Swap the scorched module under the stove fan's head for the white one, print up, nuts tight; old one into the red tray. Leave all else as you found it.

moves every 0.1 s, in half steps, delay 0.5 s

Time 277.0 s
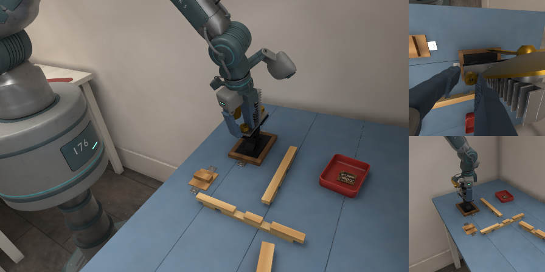C535 R515610410514597521576476561034e441478405

R481496499501388496500
R484498494501388498500
R486498493500388500500
R487504491500388500500
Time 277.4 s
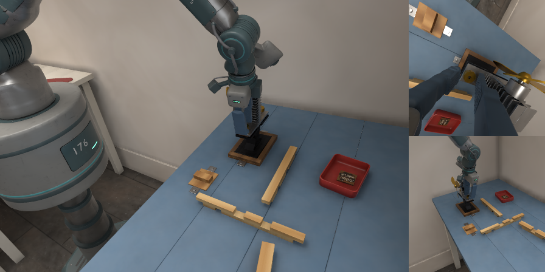C535 R513607411503597525525475594034e442480405

R489508491500392500500
R493512489500418500500
R498512492498448501475
R499506496498476501500
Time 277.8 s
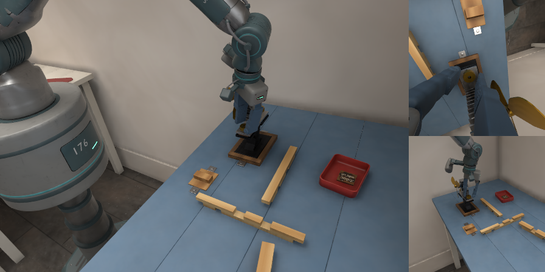C535 R510607411487597521448476582034e445484406

hold
hold
R498498499
hold
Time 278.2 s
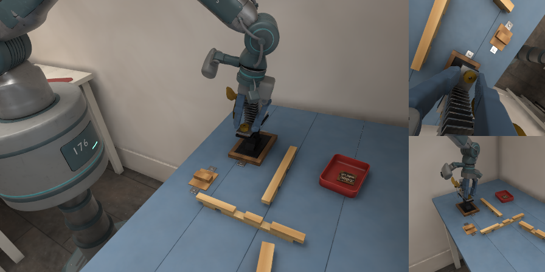C535 R509609409477597507406476524034e448488410

R498498499500506500500
R499498502500532500500
R500498506500564500500
R502498508500594500500
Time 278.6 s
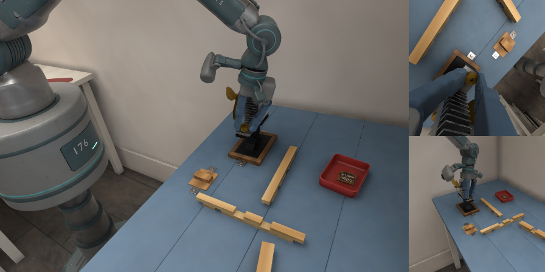C535 R509610408476597504404475514023e449489411

R506498507500612500500
R508498506500620500500
R507498504500620500500
R509498502499620504500
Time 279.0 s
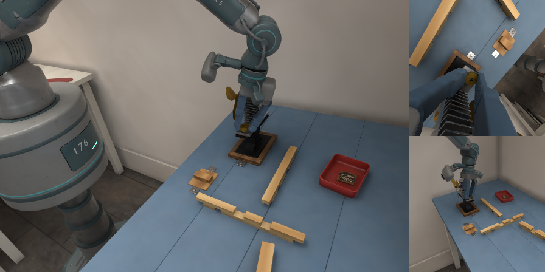C535 R509610409476597506406475523022e449489410

R508498500500620508500
R507498496503620510500
R507498494503616510500
R504498493503602505500
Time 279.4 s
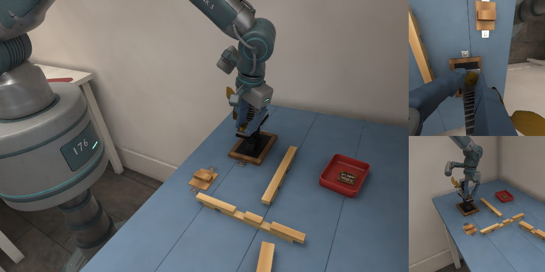C535 R511610410487597521448476582022e447486406

R502498493501582502512
R499498496500548500500
R496498499500518500500
hold
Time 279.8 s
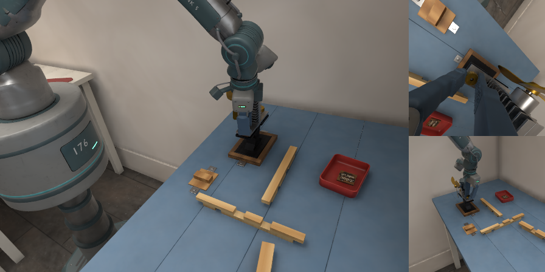C535 R514610410504597525531475592022e443481404

hold
hold
R496496499501496502500
R497490503501484502500
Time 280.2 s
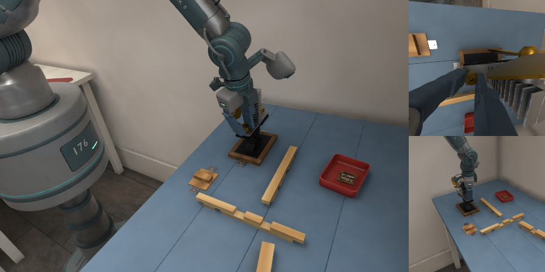C535 R515610409515597520577475559023e441478405

R495484505500466500500
R494482508499432496500
R490486509498404494500
R486492508498392492500
R483496505498390492500
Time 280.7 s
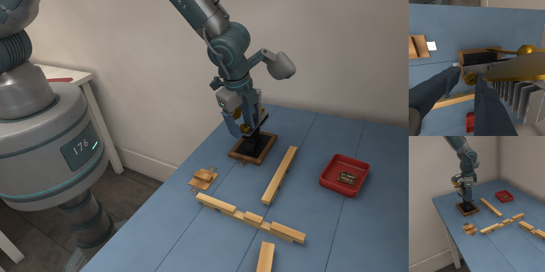C535 R515610409515597520578476558035e441478405

R482498501498388494500
R483498498501388496500
R484498496501388498500
R486498493500388500500
